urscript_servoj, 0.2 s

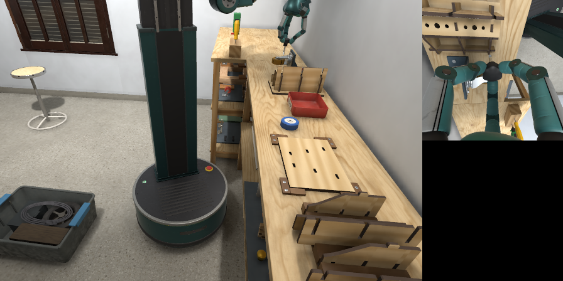R joints -91 25 94 -24 -96 -137, 99 449 1026, -10 -8 -99, -75 -65 13, 22, tips 0 -20 152, 16 9 151, -17 10 151. Torso joints 830. Base. Camera 1006 -196 1244, -78 28 -56, 33 95 3
servoj([-1.5961, 0.4341, 1.6364, -0.4276, -1.6716, -2.3851])
rq_move(216)
set_thumb([0.000, -0.020, 0.152])
set_index([0.016, 0.009, 0.151])
set_middle([-0.017, 0.010, 0.151])
set_torso([0.830])
set_base([0.000, 0.000, 0.0000])

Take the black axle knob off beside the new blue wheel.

servoj([-1.4819, 0.3871, 1.7148, -0.4392, -1.7048, -2.3969])
rq_move(203)
set_thumb([0.000, 0.016, 0.128])
set_index([-0.023, -0.015, 0.114])
set_middle([0.023, -0.015, 0.115])
set_base([0.000, 0.000, 0.0002])
